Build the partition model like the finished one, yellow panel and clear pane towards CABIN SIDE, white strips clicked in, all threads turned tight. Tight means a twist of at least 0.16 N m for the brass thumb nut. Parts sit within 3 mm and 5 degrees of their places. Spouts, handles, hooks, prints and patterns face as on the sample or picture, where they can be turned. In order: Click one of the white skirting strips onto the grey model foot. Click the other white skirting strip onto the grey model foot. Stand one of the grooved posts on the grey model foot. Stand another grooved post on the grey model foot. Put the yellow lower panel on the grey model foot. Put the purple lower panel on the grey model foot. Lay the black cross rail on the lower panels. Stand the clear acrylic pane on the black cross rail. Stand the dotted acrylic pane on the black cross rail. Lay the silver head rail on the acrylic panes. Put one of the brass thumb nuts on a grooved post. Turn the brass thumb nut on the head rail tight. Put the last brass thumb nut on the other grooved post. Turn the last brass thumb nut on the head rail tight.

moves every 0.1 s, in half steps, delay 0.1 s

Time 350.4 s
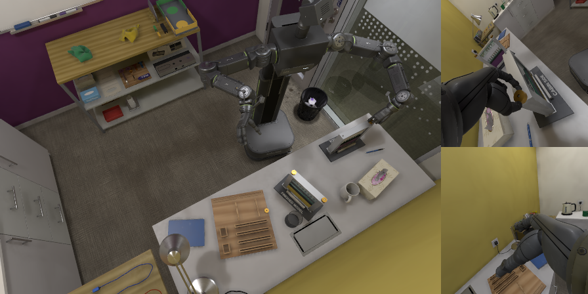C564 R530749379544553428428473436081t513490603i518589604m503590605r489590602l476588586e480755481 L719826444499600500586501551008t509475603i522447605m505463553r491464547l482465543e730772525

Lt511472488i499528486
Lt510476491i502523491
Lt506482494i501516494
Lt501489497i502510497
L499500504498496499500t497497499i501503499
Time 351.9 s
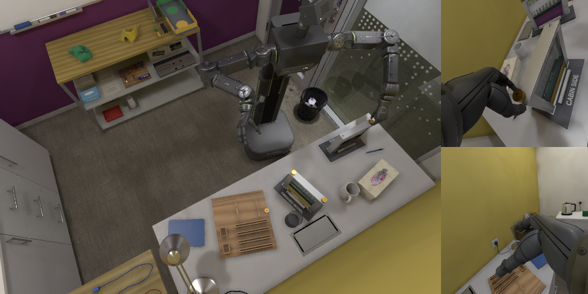C564 R530749380544553427428473436081t513490603i518589604m503590605r489590602l476588586e480755481 L719826444500600502514498599020t514483604i513438605m505464559r491465551l482467547e731763538

L500494497496366499500r500500502
L503494497494388498500r500500502l501500501
L503494500495430496500l501500501
Lr500500501l500500501
Lr500501501l500500501
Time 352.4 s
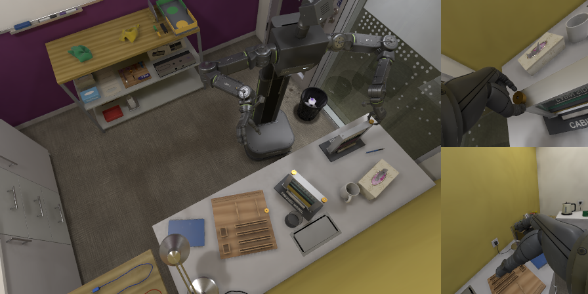C564 R530749379544553428428473436081t513490603i518589604m503590605r489590602l476588586e480755481 L719826444499600500437500577020t513483604i513438605m505463562r491465554l482467548e731768533

Ll500500501
hold
Lt500497500i500503500
Lt500496500i500504500
L500500503t500496500i500504500
L500500503500504500500t500496500i500504500
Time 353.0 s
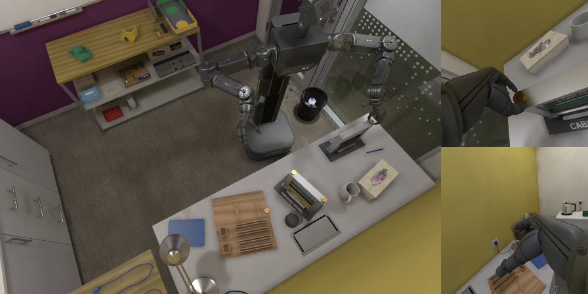C564 R530749379544553428428473436081t513490603i518589604m503590605r489590602l476588586e480755481 L719826444500600500435500576016t513480604i513441605m505463562r491466555l482467549e730769532

L500500503500510500500t500488497i501512497m500500499r500500499
L500500503500524500500t502473490i504526489m500500497r500500497l501500498
L500500503500540500500t504464482i506534481
L499498502499564502500t504468485i506531484m500500497
L499498502499586502500m500500497r500500498l500500498
